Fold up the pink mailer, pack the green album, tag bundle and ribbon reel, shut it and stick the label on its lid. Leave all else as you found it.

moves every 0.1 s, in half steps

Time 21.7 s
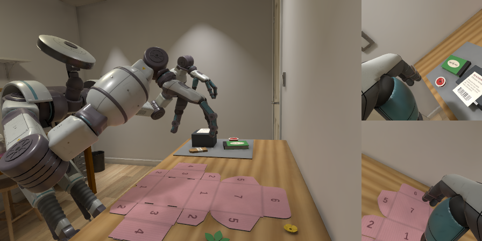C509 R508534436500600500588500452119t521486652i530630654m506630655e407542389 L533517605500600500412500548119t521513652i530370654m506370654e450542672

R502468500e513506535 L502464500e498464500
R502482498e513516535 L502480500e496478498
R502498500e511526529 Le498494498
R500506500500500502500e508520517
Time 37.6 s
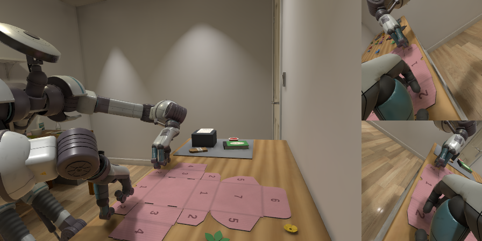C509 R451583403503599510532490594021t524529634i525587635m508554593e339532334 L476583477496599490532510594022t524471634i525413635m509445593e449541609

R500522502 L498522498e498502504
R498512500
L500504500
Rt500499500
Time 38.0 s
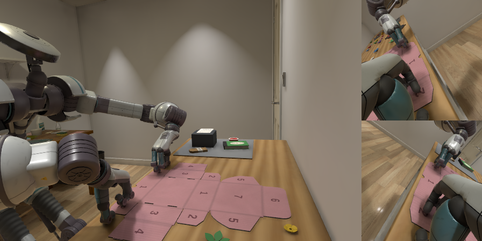C509 R450586403503599510532490594021t524530633i525587635m508554593e339533335 L476585477497599490532510594021t524471633i525413635m509445593e449541609

R500504500
L500504498498500500500
R502502504502500498500 L498502496
R503500508504500498500t501499501 L497502492498500502500
R507502513500500500500 L495504485500500500500
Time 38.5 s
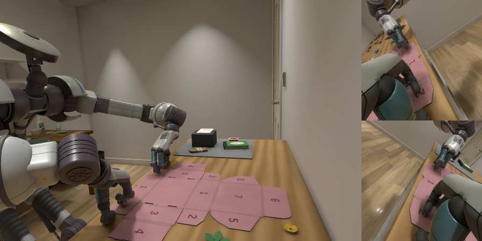C509 R450586403504599510532489594021t524529633i525587635m508554593e339533335 L476585476497599490532511594021t524471633i525413635m509445593e449542609

R508504517496500502500t501499501e518492502 L496506482504498498500
R508504521496500502500e518492502 L494506481
R506504519e514502503 L494504481502500500500
R504506517 L494506483
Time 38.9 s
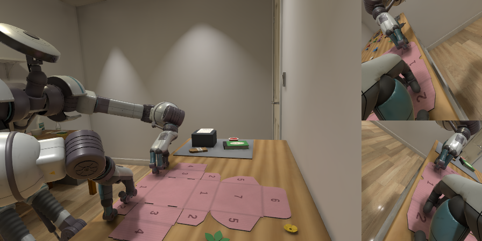C509 R452585406503600507532492594025t525526635i525587635m508554593e342532335 L475585473498600492531508595024t524474634i525413635m509445593e450541606

Rt499503499 Lt500497499
Rt499505498 Lt500495498
Ri500499500 Lt500494497
Rt500508497i500496499m500500497 Lt500493497
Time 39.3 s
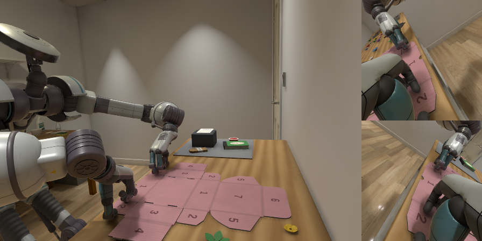C509 R452585407503600507532492594026t525524635i525587635m508554593e342532335 L475585473498600493531508595026t524475635i525413635m509445593e451541605

Rt500511496i501494498m500499496 L497508492t500495498i500501500
R503506508t500512496i501494498m500500496 Lt500493497i500504499m500500497
R503506508500498502500t500511497i500497499m500500496 L497506492500500500500t500490497i501507498m500501496
R503504510494498503500t500508498i500501501m500500496 L497506492508500497500
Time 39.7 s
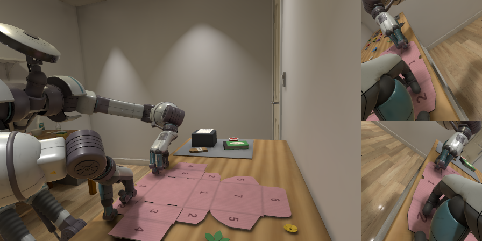C509 R452586406503600507532492594022t525526634i526581633m508554589e342532335 L475585473498600493531508595024t524475634i526415634m509445591e451541605

R505502513485498505500t500506498i500503501m500500496 L495504489515502495500i500503499m500500496
R503500512481500506500t499505498i499504502m500500496 L497500490519502494500t500493498i499498501m500500496
R503496512479500508500t499504498i499504502m500500497 L497496492521500494500t500494498i499496502m500500496
R503492512477500508500t499503497i499503501m500500499 L495490489523500492500t500496498i499496502m500500496
